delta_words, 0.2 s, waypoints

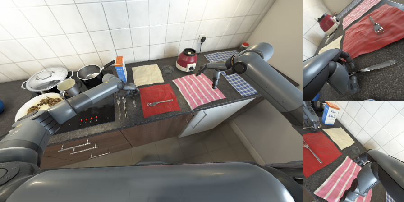R 304 401 423, -1 100 -1, -46 0 89, 96, tips 17 -13 122, 29 106 123, 6 107 125, -18 107 121. L -142 619 485, 0 100 1, -85 1 -53, 7, tips 17 -30 108, 25 -63 109, 6 -44 75, -13 -40 66. Base. Head -2 55. Camera 1520, 0 82 57, 100 0 0

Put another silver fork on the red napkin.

R right 0t500500500i500500500m500500500r500500500 L down 1 open 1t500500500i500500500m500500500r500500500 B500500500
